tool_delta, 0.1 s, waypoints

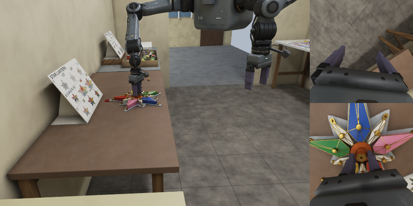R -129 494 1339, 0 100 0, -51 0 -86, 37. L 401 301 873, 0 100 0, -81 0 -59, 94. Base. Camera 545, -1 39 92, 100 4 0

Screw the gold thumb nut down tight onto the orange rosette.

R500500500500500500463 L500500500500499500500 B500499500
